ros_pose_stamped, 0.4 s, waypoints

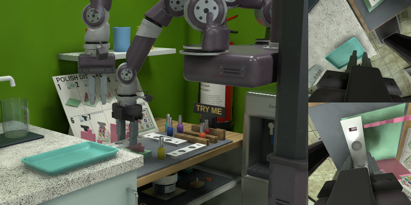R 399 138 78, 0 0 -100, 100 3 0, 43. L 280 369 262, 0 0 -100, -69 -72 1, 19. Base. Camera -646 1193 493, 65 -74 -19, -75 -66 0
right_pose: {position: {x: 0.3991, y: 0.1383, z: 0.0783}, orientation: {x: 0.698, y: 0.716, z: 0.000, w: 0.001}}
right_gripper: {position: 0.0426}
left_pose: {position: {x: 0.2799, y: 0.3686, z: 0.2617}, orientation: {x: 0.928, y: -0.373, z: -0.001, w: 0.003}}
left_gripper: {position: 0.0188}
base: {forward: 0.0000, left: 0.0000, turn_left: 0.000}

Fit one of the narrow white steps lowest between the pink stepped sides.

right_pose: {position: {x: 0.4012, y: 0.1396, z: 0.0703}, orientation: {x: 0.699, y: 0.715, z: 0.001, w: 0.002}}
right_gripper: {position: 0.0323}
left_pose: {position: {x: 0.2798, y: 0.3686, z: 0.2617}, orientation: {x: 0.928, y: -0.373, z: -0.001, w: 0.002}}
